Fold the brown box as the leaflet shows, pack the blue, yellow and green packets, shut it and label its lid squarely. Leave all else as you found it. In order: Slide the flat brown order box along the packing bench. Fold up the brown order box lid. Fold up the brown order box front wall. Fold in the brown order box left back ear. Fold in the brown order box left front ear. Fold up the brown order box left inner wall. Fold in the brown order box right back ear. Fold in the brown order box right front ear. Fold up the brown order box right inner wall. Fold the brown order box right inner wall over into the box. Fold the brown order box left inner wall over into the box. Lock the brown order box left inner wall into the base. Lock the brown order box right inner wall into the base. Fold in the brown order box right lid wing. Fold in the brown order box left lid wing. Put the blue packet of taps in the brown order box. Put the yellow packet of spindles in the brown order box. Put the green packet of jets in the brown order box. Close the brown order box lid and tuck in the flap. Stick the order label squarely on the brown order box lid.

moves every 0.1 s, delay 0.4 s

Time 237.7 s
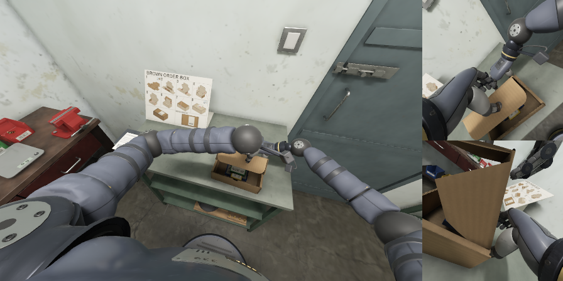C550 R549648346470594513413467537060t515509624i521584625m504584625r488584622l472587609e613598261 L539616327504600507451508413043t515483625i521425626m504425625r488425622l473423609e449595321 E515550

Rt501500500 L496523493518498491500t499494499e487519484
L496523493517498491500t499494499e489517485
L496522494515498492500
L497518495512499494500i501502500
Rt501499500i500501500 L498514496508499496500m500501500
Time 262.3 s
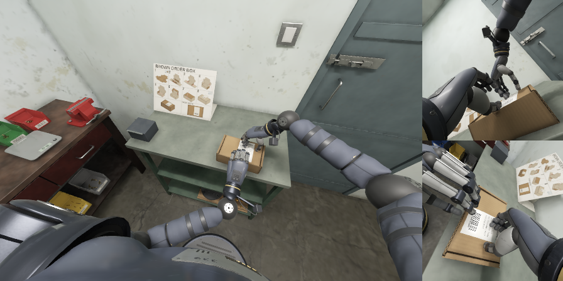C550 R550638355507600496414508550040t515519624i521575626m504574626r488575622l472577609e608584280 L537632336530542586487591460031t515477624i521431626m504431625r488431622l473428609e444635256 E515550

Ri500508501m500501500
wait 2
R505500508m501501500 L488493497
R507494515 L475486494
R506501515i500504500 L464484501499500500500
R501509507i500495499 L459484512498501501500
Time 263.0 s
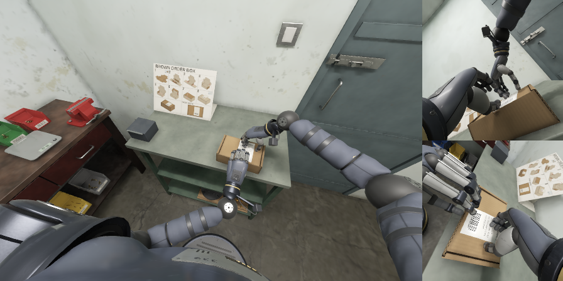C550 R550638355507600496414508550040t515519624i521575625m504574625r488575622l472577609e608584280 L537633336530542586487591460030t515476624i521431626m504431625r488431622l473428609e444635256 E515550

R499501495i500493499m499499500 L460488522495505503500
R497493484i499493500 L464495529493509504500
R492492473i500495500 L466498532491511505500e454481529
R488498467i500498500 L466499532490512506500e449473539
R490509475 L464499533490513506500e446462546
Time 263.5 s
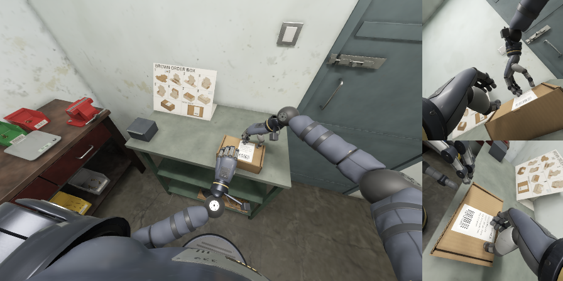C550 R551638359508600495414509550043t515519624i521580625m505575625r488575622l472577609e606583282 L521626338530544584485590458030t515476624i521431626m504431625r488431622l473428609e428633253 E515550

R495514488i500501500 L463500535489513506500e447452548
R498503494 L464500536489512506500e453446545
R498491492 L468501532490511505500
R495491486 L480500519493507503500
R493499481 L492499505
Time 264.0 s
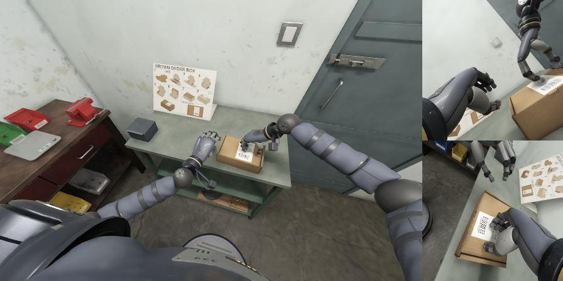C550 R547638347509599495414510550040t515519624i521574625m504574625r488575622l472577609e611585276 L502625354542561567466579449030t515476624i521431626m504431625r488431622l473428609e400616274 E515550

R496509486
R499513495
R500510500
R501504500
R507490499500500500500m500502501e507490498
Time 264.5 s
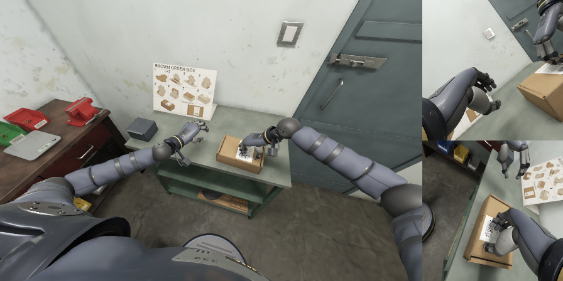C550 R545637340509599495414511550040t515519624i521574625m504574625r488575622l472577609e614585272 L491625364546571553454570446030t515476624i521431626m504431625r488431622l473428609e390600284 E515550

R515475497500501501500m500503501e513485494
R525469497502503503500m500501500 L501500500
R532475496503504505500
R537481497505505506500
R539486498505505507500
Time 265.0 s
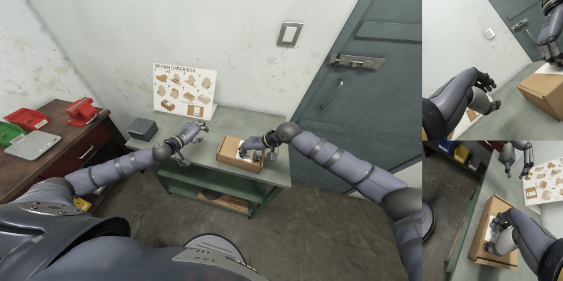C550 R546636339508600495414509550040t515519624i521574625m504574625r488575622l472577609e617582270 L491626364546571553454570445030t515476624i521431626m504431625r488431622l473428609e390601283 E515550

R541488498505505507500
R544488498505506508500
R544488497505506508500
R541488497505506507500
R525492499504504504500
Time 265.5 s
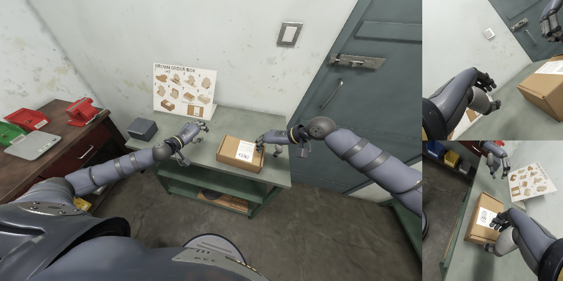C550 R564624338498600503418497557040t515519624i521574625m504575625r488575622l472577609e628579256 L491625364546571553454570445030t515476624i521431626m504431625r488431622l473428609e390601283 E515550

R509498500
hold
hold
hold
hold
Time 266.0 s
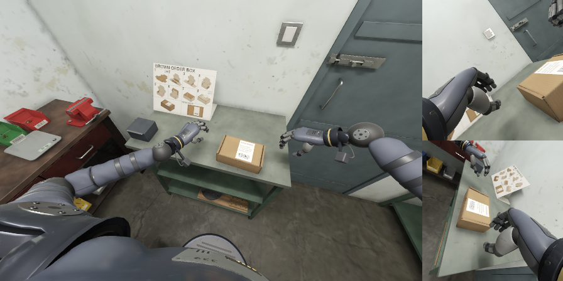C550 R582619338487598512425482564040t515519624i521574625m504575625r488575622l472577609e633577244 L491625364546571553454570446030t515476624i521431626m504431625r488431622l473428609e390601284 E515550

L500499499
L500499498
hold
hold
hold
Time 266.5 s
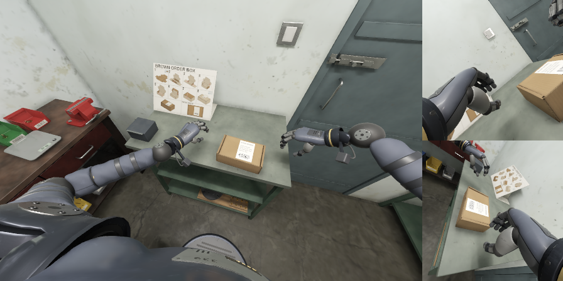C550 R582619337487599512425483564040t515519624i521574625m504575625r488575622l472577609e633577244 L491625364546571553454570445030t515476624i521431626m504431625r488431622l473428609e390601283 E515550

hold
hold
hold
L500499500
hold
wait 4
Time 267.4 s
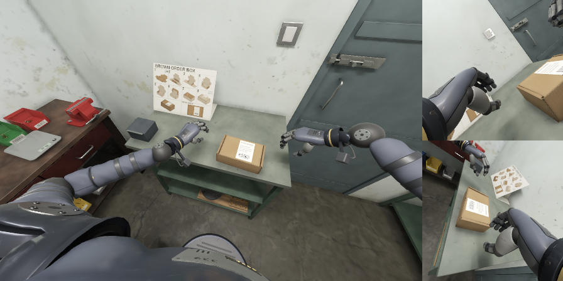C550 R582619337487599511425483564040t515519624i521574625m504575625r488575622l472577609e633577244 L491625364546571553454570445030t515476624i521431626m504431625r488431622l473428609e390601283 E515550

hold
hold
hold
hold
hold
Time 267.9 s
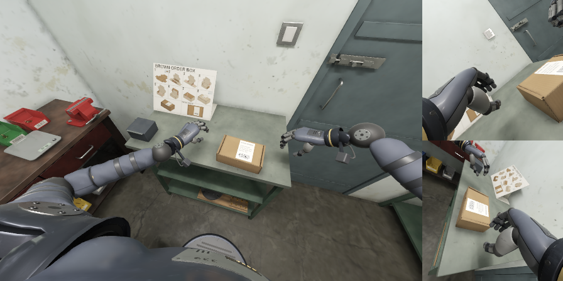C550 R582619337487599511425483564040t515519624i521574625m504575625r488575622l472577609e633577244 L491625364546571553454570445030t515476624i521431626m504431625r488431622l473428609e390601283 E515550

hold
hold
hold
hold
hold
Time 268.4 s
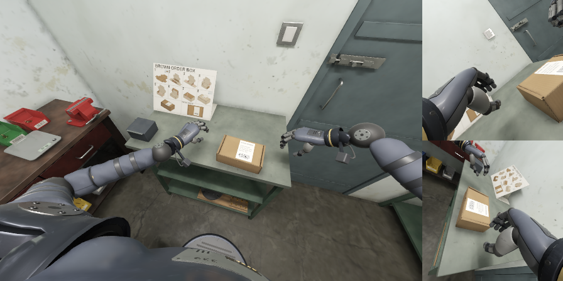C550 R582619337487599511425483564040t515519624i521574625m504575625r488575622l472577609e633577244 L491625364546571553454570445030t515476624i521431626m504431625r488431622l473428609e390601283 E515550

done
